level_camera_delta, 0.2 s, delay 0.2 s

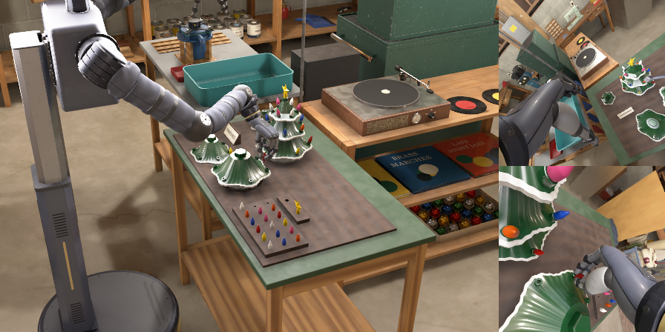R 47 1132 1949, -14 97 -21, 96 7 -28, 4, tips 15 36 125, 24 54 125, 6 55 126, -10 42 58, -22 42 52. L -146 729 2264, 0 100 0, -94 0 -35, 96, tips 15 12 123, 21 -106 124, 4 -106 125, -13 -107 122, -28 -104 102. Base. Camera 2037, 0 52 86, 100 1 0

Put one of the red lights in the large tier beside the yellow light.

R483503571492508505496t500508498i499497499m499495498r500500501l500500501 L500500500500500500500 B500500500
